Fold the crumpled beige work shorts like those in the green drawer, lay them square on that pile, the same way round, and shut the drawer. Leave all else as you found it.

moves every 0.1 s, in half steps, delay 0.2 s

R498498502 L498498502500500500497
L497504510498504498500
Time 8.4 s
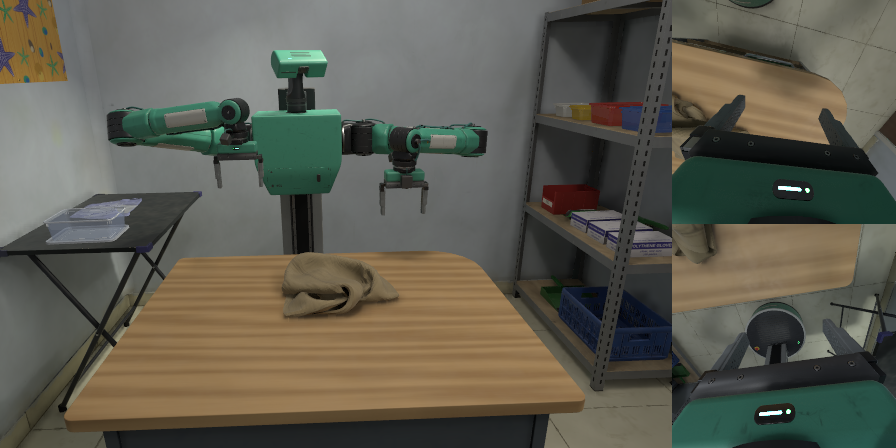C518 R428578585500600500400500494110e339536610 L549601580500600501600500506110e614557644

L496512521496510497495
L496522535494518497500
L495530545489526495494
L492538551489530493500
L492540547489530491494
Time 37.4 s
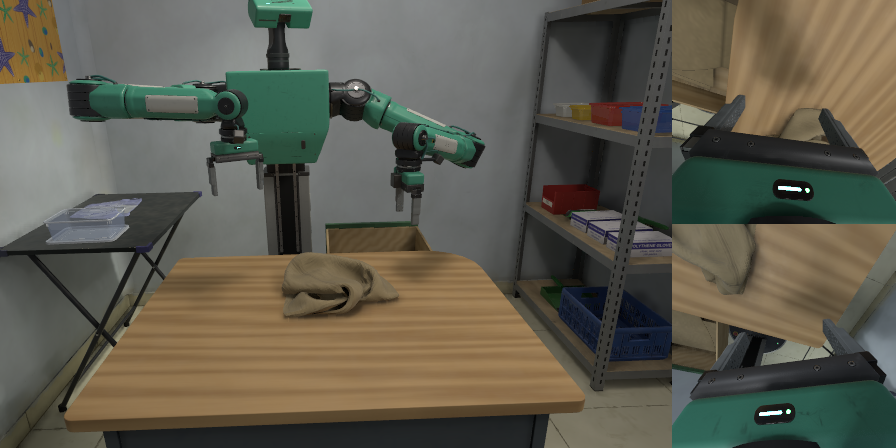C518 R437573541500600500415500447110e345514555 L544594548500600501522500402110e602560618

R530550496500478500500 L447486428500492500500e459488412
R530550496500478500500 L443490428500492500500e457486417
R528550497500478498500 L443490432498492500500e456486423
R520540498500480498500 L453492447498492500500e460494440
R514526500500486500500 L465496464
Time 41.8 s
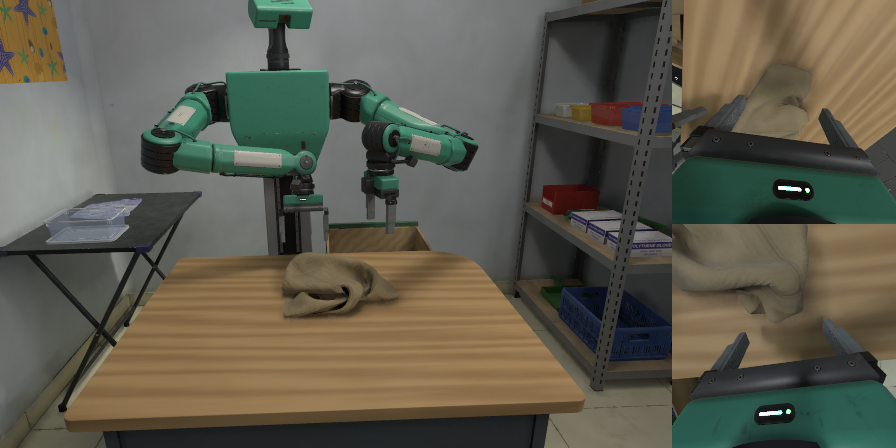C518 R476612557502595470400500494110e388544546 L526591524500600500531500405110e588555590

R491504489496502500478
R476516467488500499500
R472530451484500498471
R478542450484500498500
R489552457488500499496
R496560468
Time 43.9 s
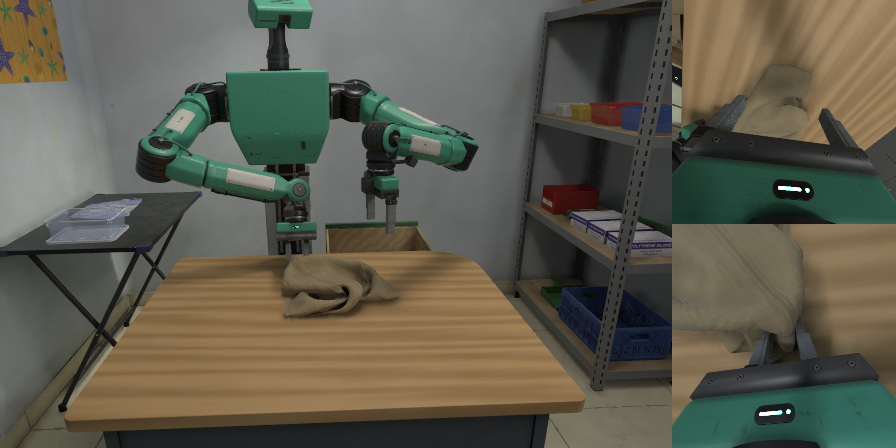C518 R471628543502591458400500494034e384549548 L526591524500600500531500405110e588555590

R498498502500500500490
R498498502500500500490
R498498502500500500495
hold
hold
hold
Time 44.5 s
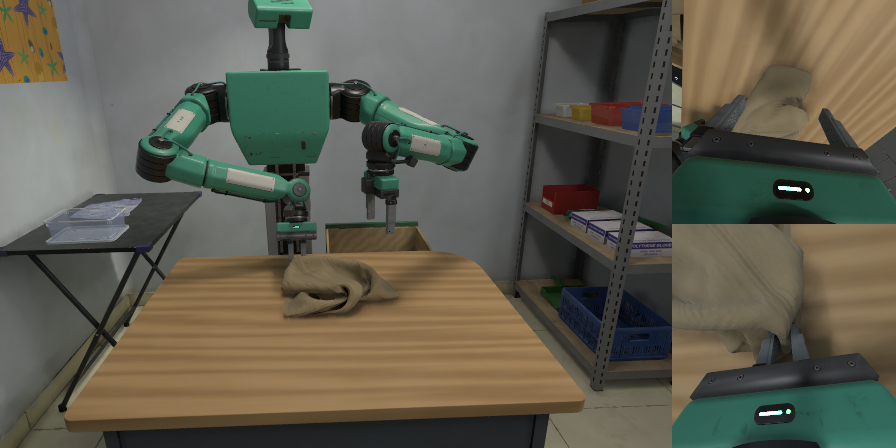C518 R471628543502591458400500494019e384549548 L526591524500600500531500405110e588555590

R498498502500500498490
hold
R496500502500500500497
hold
hold
R498498500
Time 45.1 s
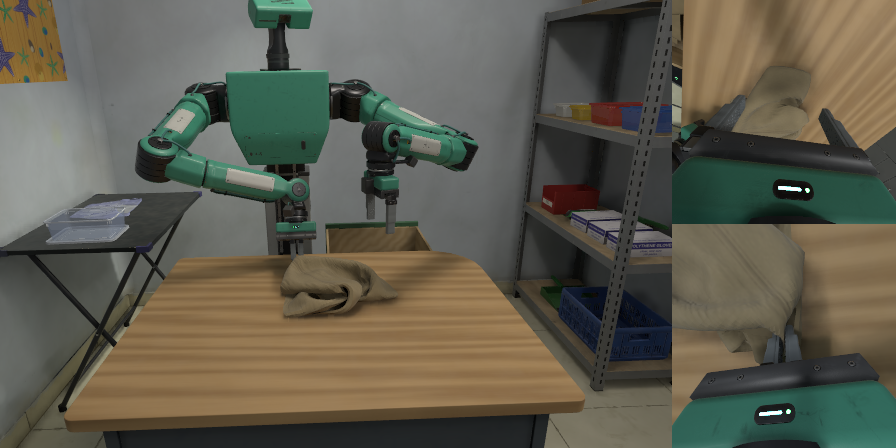C518 R471628543503591458400500494006e383549548 L526591524500600500531500405110e588555590

hold
R498498502500500500490
R498498502
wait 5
R498482498 L504496503498500502500
R500462496 L513494504499502504500
R501442492 L521490507499502506500
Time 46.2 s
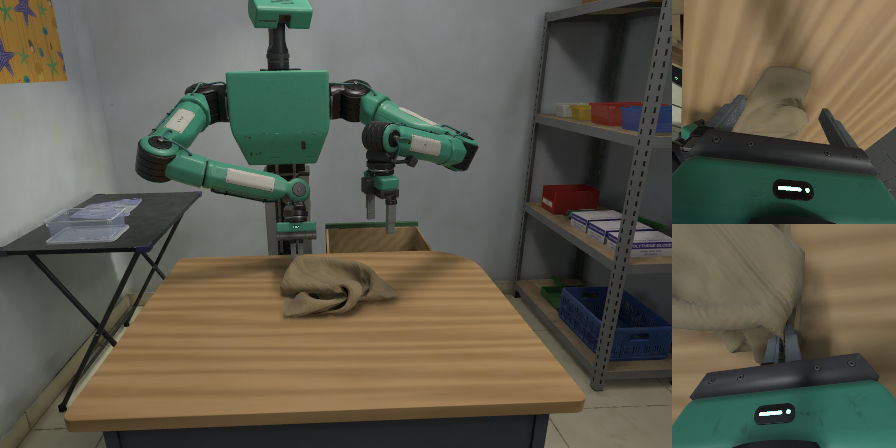C518 R471628543503591458400500494005e383549548 L526591524500600500531500405110e588555590

R501428490 L527488509499504508500
R501418488 L529486508499506510500
R501416488 L529486508499506510500
R499418488 L527484509497504510500
R499418488 L527484509497504510500
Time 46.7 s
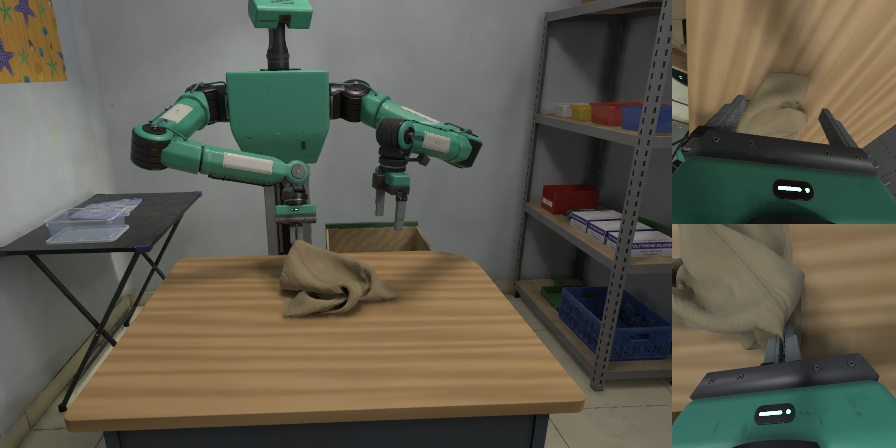C518 R472610540503591458400500494005e381537545 L533589525492600499527501404110e594554597

R499418488 L527482509497506510500
R501418488498502500500 L525480509499506510500
R501418488 L526480511499506512500
R501418490 L526478511498506512500
R499418490 L521476509498506512500
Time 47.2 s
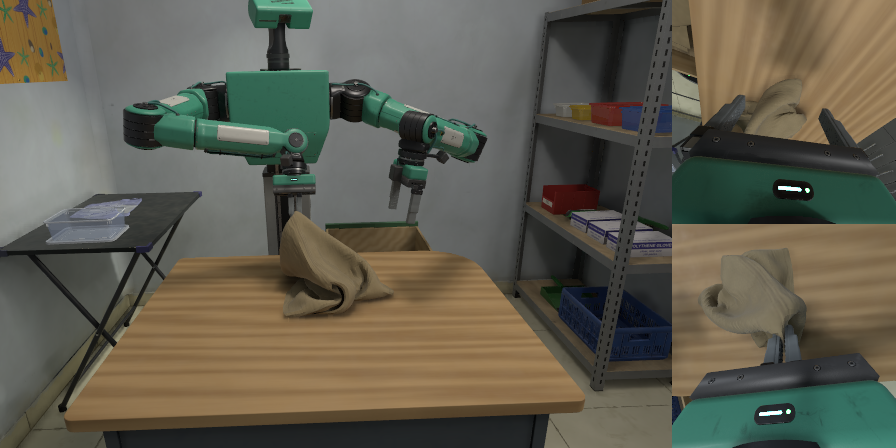C518 R472589537502591458400500494005e380524544 L540585527482598498522502403110e600551605

R499418488498500500500 L519474510498506512500
R499418488496500499500 L517474510498506512500
R499418488494500499500 L515472510498508512500
R499416488 L511470511498506514500
R499416488494500501500 L507468509498504514500
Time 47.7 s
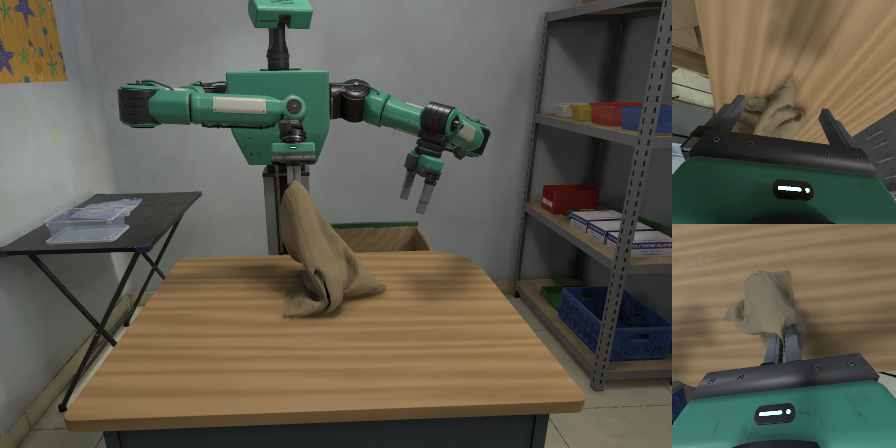C518 R472567533503590456400500494005e379512545 L546579529471596498517503401110e604548611

R499416488494500499500 L505470509498504514500
R499418488494500499500 L505470509498504514500
R499418488 L503470510498502514500
R499416490496500500500 L501468508498502514500
R499416490494500499500 L501468508498504514500
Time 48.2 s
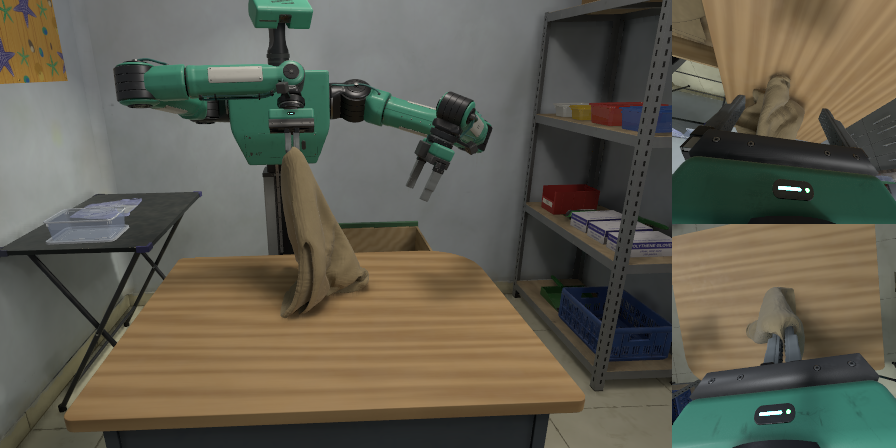C518 R472546530503588452400500494005e378500547 L549571531458591497512503401110e606547616

R499416490494500499500 L501466508498504514500
R499416488494500499500 L501464510498502514500
R499416488494502499500 L501460510496502515500
R499416490494500499500 L499460508498502514500e505490507
R499416490494500501500 L499460508498502514500
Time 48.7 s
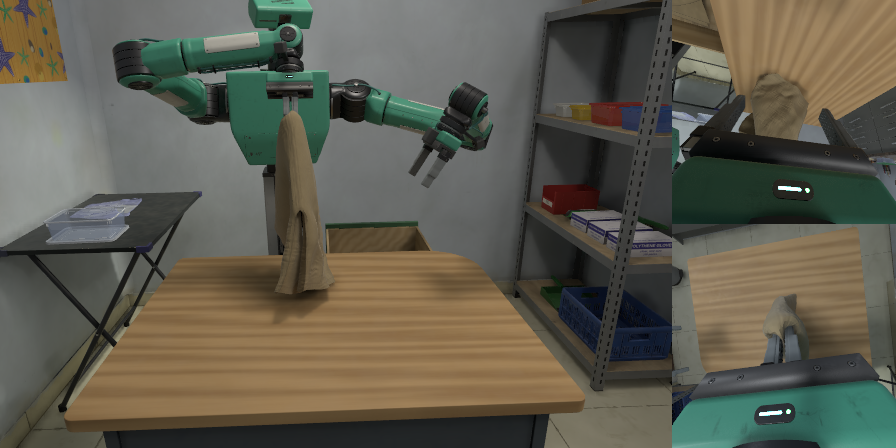C518 R473524526503586449400500494005e379489550 L550562533446584496509502400110e608545619

R497418490494500501500 L499460508498504514500
R497416490494500499500e505444526 L497460508498504514500
R497414490494500499500e503440528 L497460508498502514500
R497418492494500499500e509454523 L497462510498502514500
R499434494 L497468508497502510500
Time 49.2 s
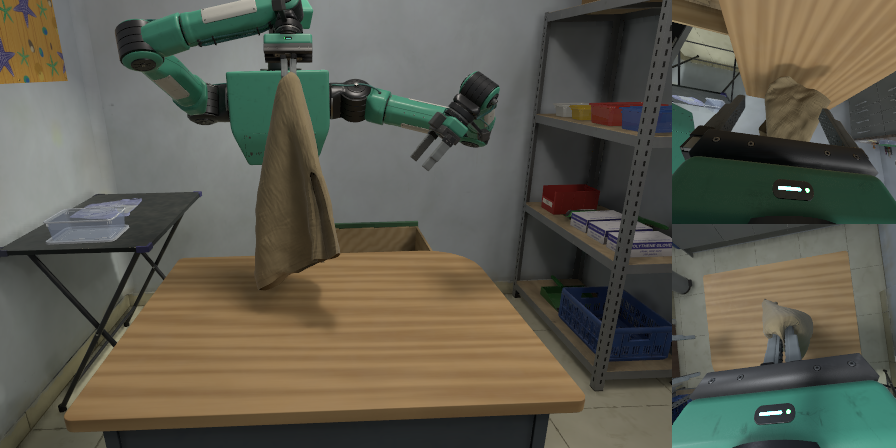C518 R473502523503584445400500494005e380475556 L550552534435576496507501400110e609543620

R499450494496500499500 L497476504499502506500
R498472498 L496486502
L496494502500500502500
hold
hold
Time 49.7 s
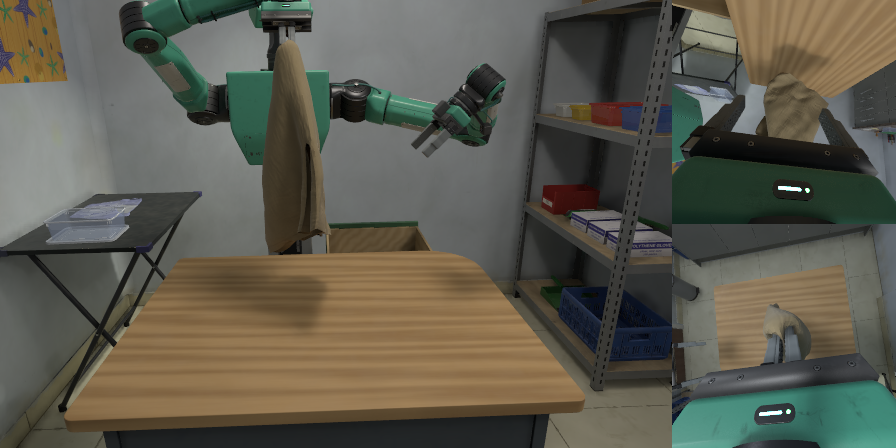C518 R473490521503582443400500494005e382471558 L550546535430571496505500400110e609543621

hold
hold
hold
hold
hold
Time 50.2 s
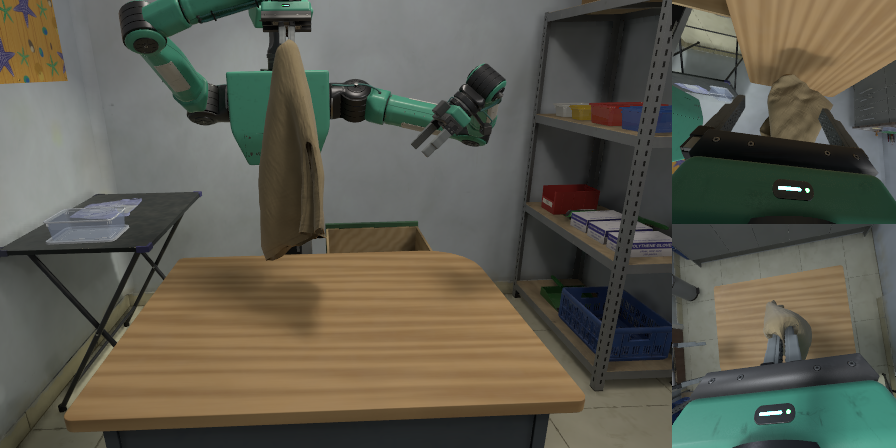C518 R473490521503582443400500494005e382471558 L550546535429571496506500400110e609543621

hold
hold
hold
hold
hold
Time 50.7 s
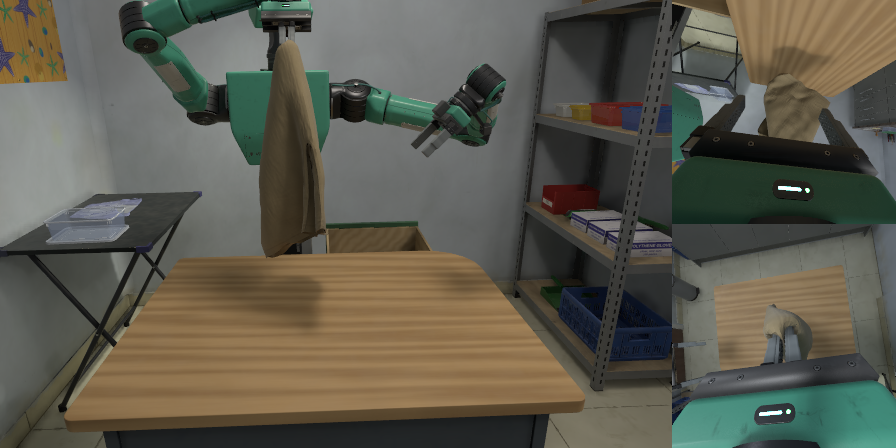C518 R473490521503582443400500494005e382471558 L550546535429571496506500400110e609543621

hold
hold
hold
hold
hold
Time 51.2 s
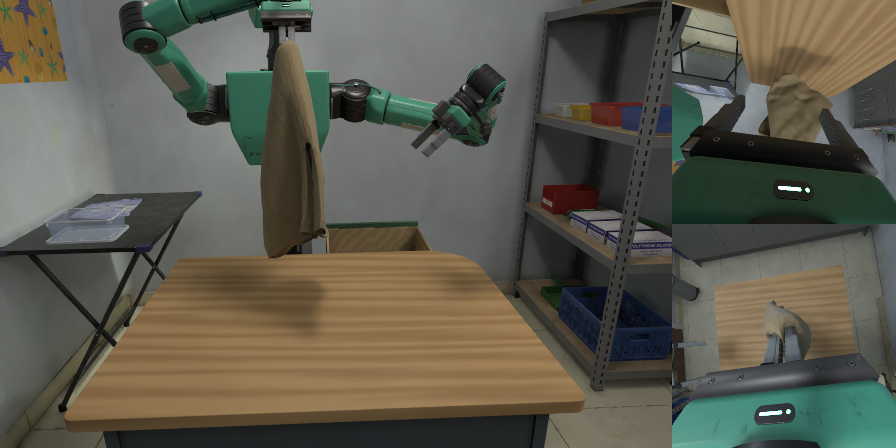C518 R473490521503582443400500494005e382471558 L550546535429571496506500400110e609543621

hold
hold
hold
hold
hold
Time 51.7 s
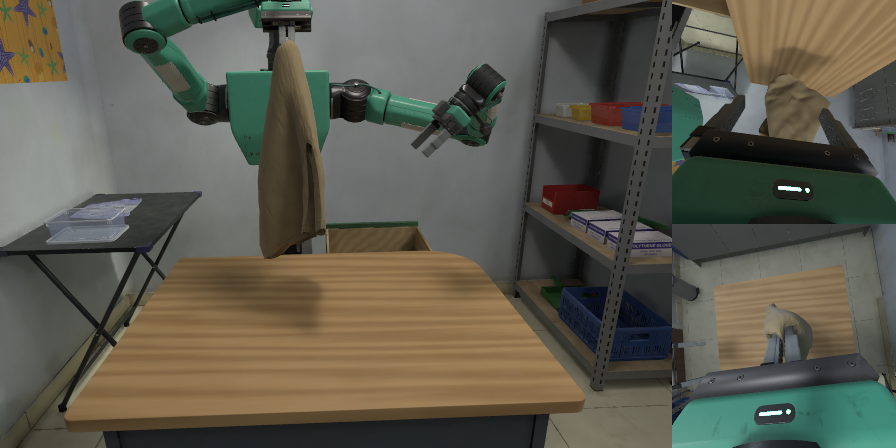C518 R473490521503582443400500494005e382471558 L550546535429571496506500400110e609543621

hold
hold
hold
hold
hold
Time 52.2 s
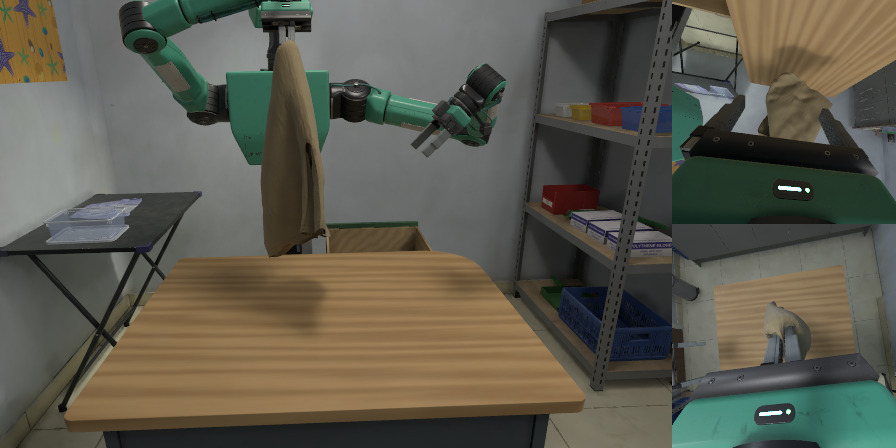C518 R473490521503582443400500494005e382471558 L550546535429571496506500400110e609543621

hold
hold
hold
hold
hold
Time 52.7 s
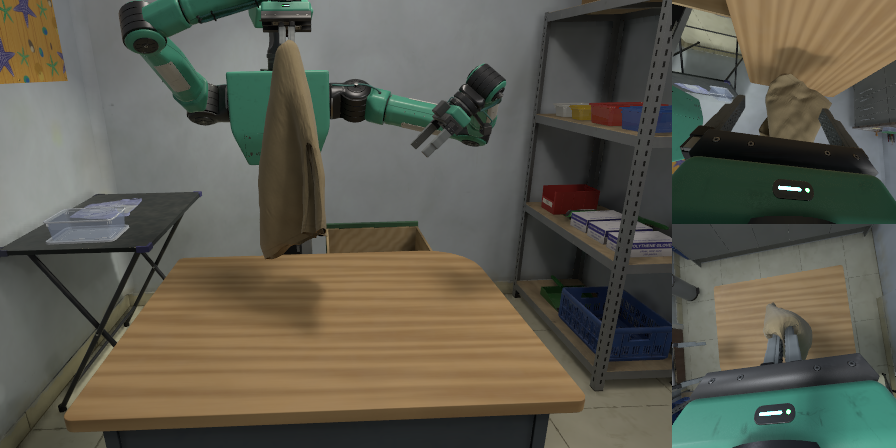C518 R473490521503582443400500494005e382471558 L550546535429571496506500400110e609543621

hold
hold
hold
hold
hold
